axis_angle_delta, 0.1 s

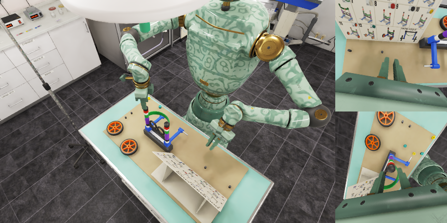R 529 -73 271, 2 0 -100, -79 -62 -2, 35. L 429 251 130, 52 -9 -85, -17 -99 0, 14. Base. Camera 878 424 958, -44 -44 -78, -69 73 -2

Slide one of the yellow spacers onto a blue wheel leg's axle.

right position: 0.0 0.1 0.3; rotation: -0.03 -0.01 1.00 26.0
left position: 0.0 0.0 0.0
base: 0.0 0.0 0.0
